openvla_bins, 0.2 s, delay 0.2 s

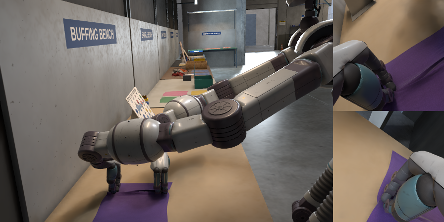R -13 299 1146, 5 97 24, -9 24 -97, 0, tips 20 56 150, 30 67 153, 6 67 153. L -205 306 1160, 5 97 24, -10 25 -96, 0, tips 21 -55 150, 30 -67 153, 6 -66 152. Base. Camera 586, -5 -97 -24

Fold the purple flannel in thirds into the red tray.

128 125 127 128 128 128 0 128 128 128 128 127 128 128 128 128 128 126 128 128 128 128 1 128 128 128 128 128 128 128 128 128 128 128 128
